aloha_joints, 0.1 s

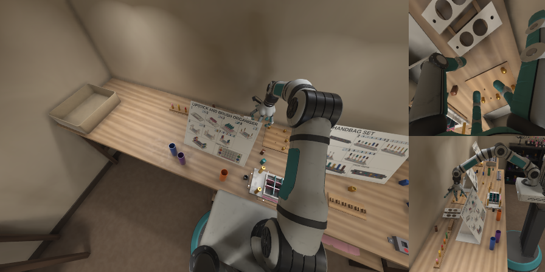R joints -9 54 72 0 54 93, 715 99 930, 0 -1 -100, 10 -100 1, 74, tips 0 -46 146, 112 -37 129, 26 36 146, -26 36 146, -109 -35 133. Torso joints 742. Base. Camera 10 213 1676, 52 20 -83, 36 -93 0
[-0.151, 0.941, 1.248, -0.006, 0.951, 1.629, 0.47, 0.000, -0.046, 0.146, 0.112, -0.037, 0.129, 0.026, 0.036, 0.146, -0.026, 0.036, 0.146, -0.109, -0.035, 0.133, 0.742, 0.000, 0.000, 0.000]

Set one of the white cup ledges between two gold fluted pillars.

[-0.228, 0.984, 1.179, -0.007, 0.978, 1.690, 0.47, 0.000, -0.045, 0.146, 0.113, -0.037, 0.129, 0.026, 0.037, 0.147, -0.026, 0.036, 0.147, -0.113, -0.037, 0.129, 0.742, 0.000, 0.000, 0.000]
